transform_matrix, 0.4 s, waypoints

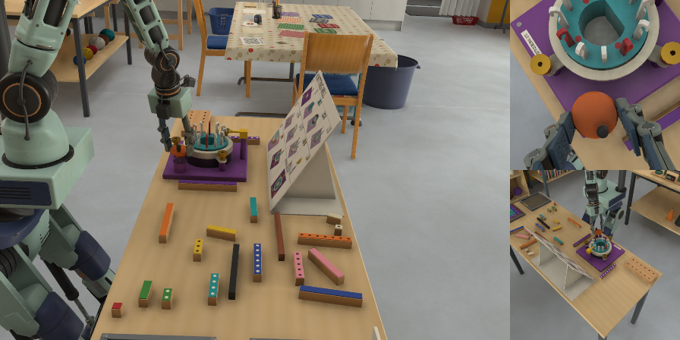R 304 263 98, 8 26 -96, 95 -33 -1, 54. Base. Camera 497 -1003 686, 2 89 -46, 100 0 4
matrix: 0.316 0.945 0.082 0.304 0.910 -0.326 0.257 0.263 0.270 -0.006 -0.963 0.098; gripper: 0.054
base: 0.000 0.000 0.000

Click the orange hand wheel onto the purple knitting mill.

matrix: 0.315 0.946 0.083 0.304 0.910 -0.325 0.257 0.265 0.270 -0.005 -0.963 0.095; gripper: 0.044
